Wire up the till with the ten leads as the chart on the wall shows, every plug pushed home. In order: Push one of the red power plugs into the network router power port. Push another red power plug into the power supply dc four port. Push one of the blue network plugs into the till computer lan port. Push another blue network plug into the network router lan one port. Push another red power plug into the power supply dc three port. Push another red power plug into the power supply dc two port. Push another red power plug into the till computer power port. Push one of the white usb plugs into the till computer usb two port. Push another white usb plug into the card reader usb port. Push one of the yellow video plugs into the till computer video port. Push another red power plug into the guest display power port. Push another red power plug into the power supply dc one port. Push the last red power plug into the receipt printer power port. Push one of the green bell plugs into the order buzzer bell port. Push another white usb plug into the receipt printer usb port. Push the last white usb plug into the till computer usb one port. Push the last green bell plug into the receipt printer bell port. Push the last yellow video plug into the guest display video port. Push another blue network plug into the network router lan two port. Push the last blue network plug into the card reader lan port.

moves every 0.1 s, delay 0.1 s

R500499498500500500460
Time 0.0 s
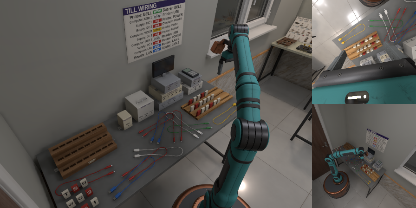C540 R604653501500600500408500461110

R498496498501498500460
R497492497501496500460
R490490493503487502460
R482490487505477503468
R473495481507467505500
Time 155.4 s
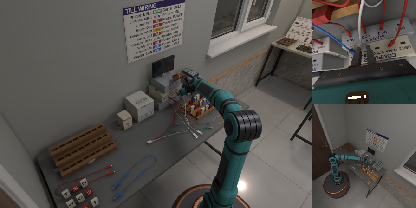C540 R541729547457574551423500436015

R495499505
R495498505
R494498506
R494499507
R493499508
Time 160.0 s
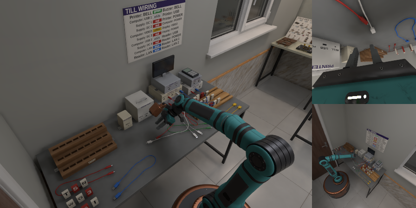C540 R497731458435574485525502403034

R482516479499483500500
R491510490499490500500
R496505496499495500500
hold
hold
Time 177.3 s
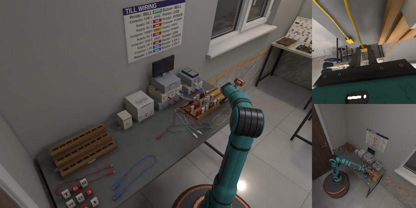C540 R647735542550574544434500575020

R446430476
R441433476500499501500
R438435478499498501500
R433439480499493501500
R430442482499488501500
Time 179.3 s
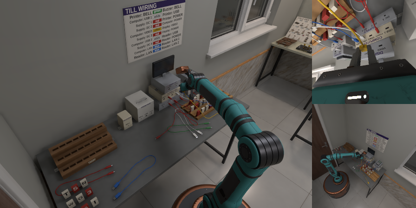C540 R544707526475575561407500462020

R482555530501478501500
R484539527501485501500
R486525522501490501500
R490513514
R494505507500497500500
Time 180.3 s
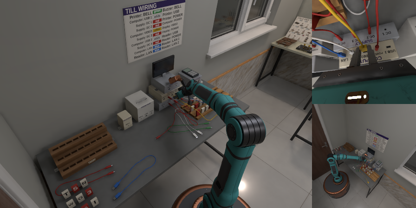C540 R535729539457574551424500435020

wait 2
R500499500
R499499502
R498499504500501499500
R497499505
R496499505
R495499505
R495499505
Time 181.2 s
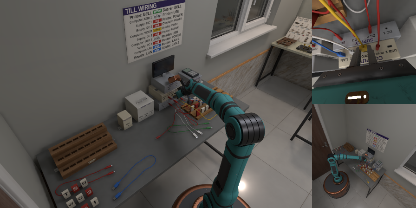C540 R534729541458575551423500436020

R495499505
R495499505
R495499506
R495499506
R494499507
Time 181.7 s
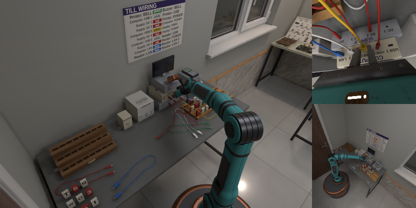C540 R532729542458575551423500436020

R493499508
R492499509
R494499508
hold
R500499499501500501500
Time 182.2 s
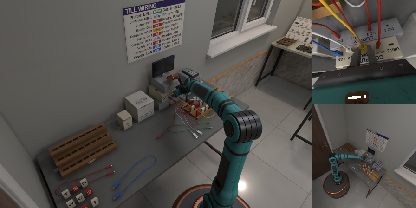C540 R532729543458576550423500436020

hold
hold
hold
R499499500
hold
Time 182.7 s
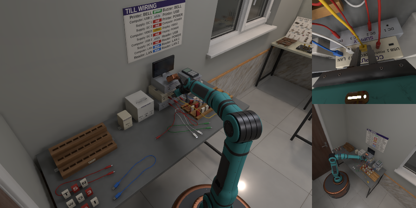C540 R532729543458576550423500436020

R500498499
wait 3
R500498498500500500511
hold
hold
R500499499
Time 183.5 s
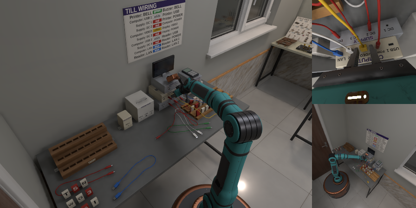C540 R532729543458575550423500436031

R502497498
R505491493501500501500
R508482483501497501500
R505472466501488500500
R499465448501476500500
R488466431501466500500
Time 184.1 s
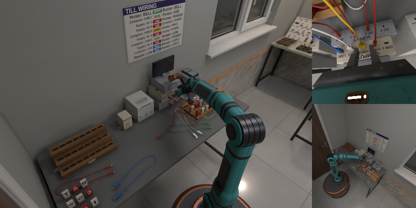C540 R533723535453575547429500429031

R479472420501459500500
R471481413500455500500
R468490410500454500500
R466498409499453501500
R465505410499453501500
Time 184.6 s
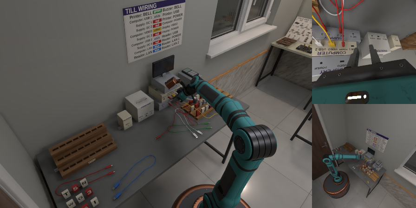C540 R525716508437575521471502404031

R465514411499453501500
R464522414499453501500
R466530417499452501500
R468537425499453500500
R472541440499457500500
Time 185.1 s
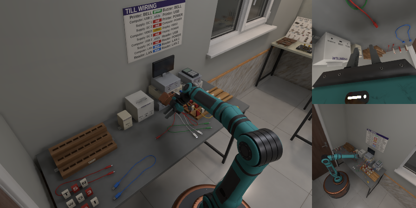C540 R511724473438575478536502407031

R477539456499463500500
R484532473498472500500
R490523486498481500500
R495513494
hold
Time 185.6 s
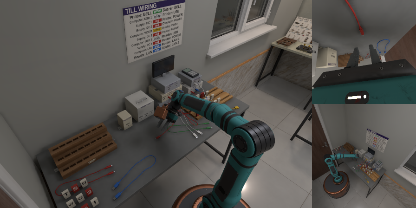C540 R505736462450574456567501426031

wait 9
R501499500
hold
hold
hold
R500504499
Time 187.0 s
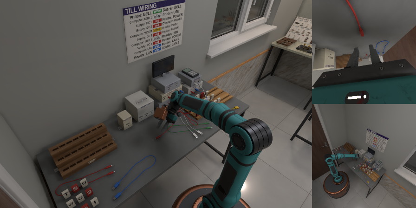C540 R505737462450574455568501427031

R500509498
R497518497
R495524496500501500500
R494528495
R496529495
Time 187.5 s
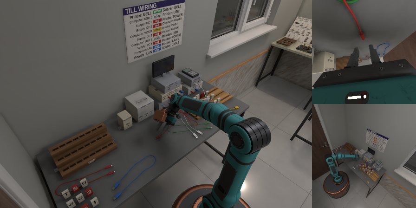C540 R504742461450574455568501426031

R497525497
R499521498
R500515499
R500510499
hold
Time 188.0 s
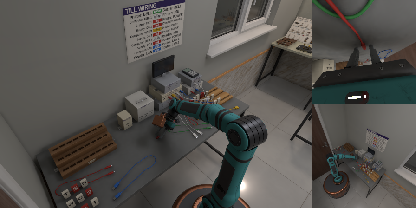C540 R503752460450574455567501426031

hold
hold
R501500499500500500469
hold
hold
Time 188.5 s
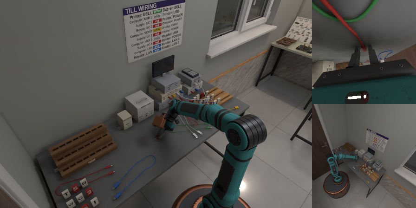C540 R503752460450574455567501426011

hold
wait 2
R501489501500501499500
R502477503500504499500
R507457510500511499500
R512442519500518500500
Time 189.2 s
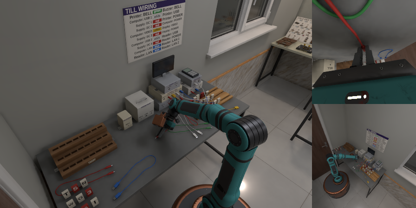C540 R503748461449575457565500424010

R520432529501527500500
R526430537501533500500
R531433542501537499500
R534437545501539499500
R536443547501540499500
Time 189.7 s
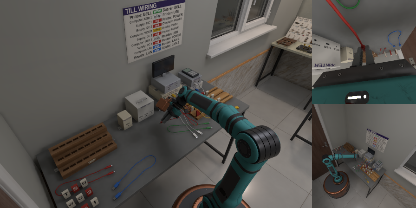C540 R511725473438575477534500406010

R537446548501540499500
R539451550501540499500
R541453551501541499500
R543457553501541499500
R544459556501541500500
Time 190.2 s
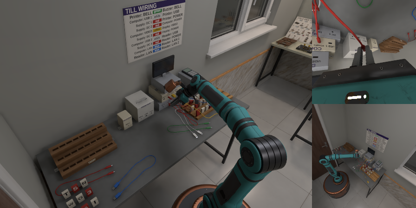C540 R527705494437576514478499402010

R545464561501541500500
R546471566501540500500
R544484572501538500500
R539500576502535500500
R530522574503526500500
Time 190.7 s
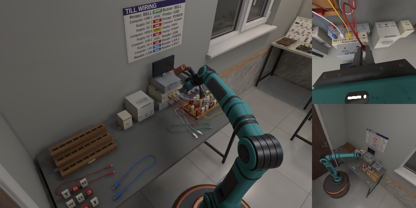C540 R541695516449576540437499423010

R520539567503516500500
R505545557503508500500
R492542547
R485531535
R483520525
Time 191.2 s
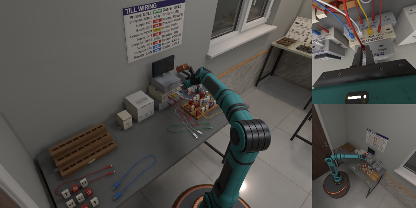C540 R545709541457575551423500436010

R488510515501500501500
hold
hold
hold
hold
